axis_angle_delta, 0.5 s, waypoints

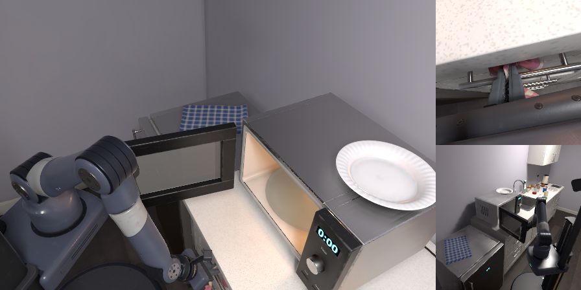R 103 -501 830, 52 -43 -74, -65 -76 -1, 5. Camera -360 -664 1761, 72 24 -65, 32 -95 0

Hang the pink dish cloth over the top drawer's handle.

position: 0.1 0.0 -0.1; rotation: 0.84 -0.14 -0.52 0.1; gripper: 4.9
